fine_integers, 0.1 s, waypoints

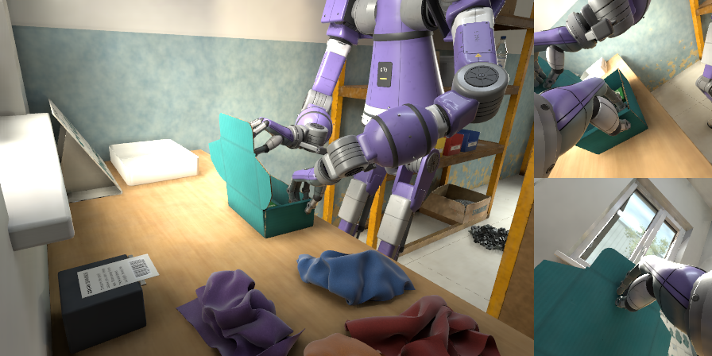R 528 1 942, 86 -5 -50, 50 -3 86, 6, tips 15 36 125, 21 57 125, 4 58 126, -13 59 121. L 409 102 802, 0 -21 -98, 2 98 -21, 4, tips 14 -34 124, 23 -53 125, 3 -54 125, -12 -55 120. Base. Camera 932 722 1155, -51 -79 -33, -84 54 2
52787,58,94242,16223,15320,8808,632,1516,3607,12476,2083,5701,12504,393,5778,12559,-1284,5865,12124,40884,10211,80199,359,31180,-3275,373,1362,-3436,12417,2303,-5260,12469,349,-5359,12488,-1228,-5523,12024,0,0,0

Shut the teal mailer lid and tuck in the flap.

54319,-44,94108,16045,15148,9027,661,1525,3585,12482,2086,5789,12532,390,5719,12532,-1287,5990,12127,40756,10170,79544,263,31224,-3297,0,2256,-6426,11127,1916,-3449,11569,455,-4337,11955,-1203,-4994,11827,-29,18,-3
